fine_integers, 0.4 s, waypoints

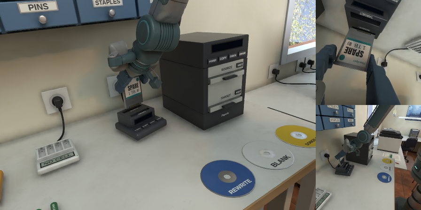R 762 264 152, 75 17 -64, -22 98 0, 76. Camera 140 475 359, 81 -44 -40, -51 -86 -9
76233,26359,15168,-2497,22586,1164,7638

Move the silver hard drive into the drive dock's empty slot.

73763,25749,14479,-2409,22606,1106,5000
